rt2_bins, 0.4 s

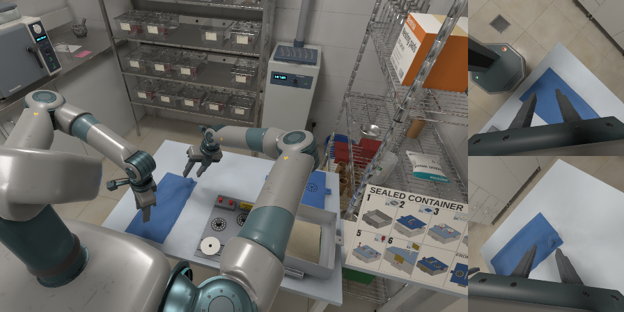R 647 78 102, -1 45 -89, 59 -72 -37, 50. L 409 171 111, 1 20 -98, 64 75 16, 50. Base. Camera -52 -285 912, 71 19 -68, 27 -96 2

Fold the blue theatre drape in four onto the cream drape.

0 111 130 127 120 112 166 156 146 149 125 101 126 84 156 128 128 128
